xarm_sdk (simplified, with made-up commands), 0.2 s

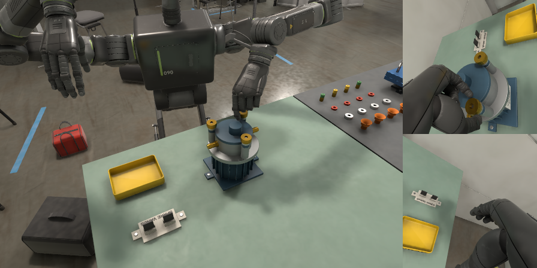R 436 -249 1129, 0 0 -100, 100 0 0, 96, tips 15 -12 123, 21 106 124, 4 106 125, -13 107 122, -28 104 102. L 453 149 978, 0 1 -100, -74 67 0, 19, tips 14 -23 124, 15 -71 126, 7 -44 64, -10 -42 57, -22 -41 52. Base. Camera 1037 -50 1417, -76 10 -65, 17 98 -5
right.set_servo_cartesian([435.6, -248.8, 1129.2, -179.8, 0.0, 90.0])
right.set_gripper_position(850)
right.move_thumb(15.0, -12.0, 123.1)
right.move_index(21.1, 105.6, 124.2)
right.move_middle(4.0, 106.3, 125.3)
right.move_ring(-12.5, 106.7, 121.6)
right.move_little(-28.1, 104.4, 102.2)
left.set_servo_cartesian([453.3, 148.7, 977.5, 179.8, 0.4, -132.1])
left.set_gripper_position(172)
left.move_thumb(13.8, -23.2, 124.0)
left.move_index(15.2, -71.1, 125.8)
left.move_middle(6.8, -44.1, 64.5)
left.move_ring(-10.3, -41.9, 56.8)
left.move_little(-22.2, -41.1, 51.9)
base.move(0.0, 0.0, 0.0)

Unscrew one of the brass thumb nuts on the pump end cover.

right.set_servo_cartesian([435.7, -249.0, 1129.3, -179.9, 0.0, 90.0])
right.move_thumb(14.9, -12.0, 123.1)
left.set_servo_cartesian([453.8, 149.1, 977.6, 180.0, -0.1, -156.8])
left.set_gripper_position(179)
left.move_thumb(14.3, -22.8, 124.1)
left.move_index(15.2, -71.4, 125.8)
left.move_middle(6.3, -44.2, 70.6)
left.move_ring(-10.3, -40.1, 61.9)
left.move_little(-21.2, -39.7, 56.9)
base.move(0.0, 0.1, 0.0)
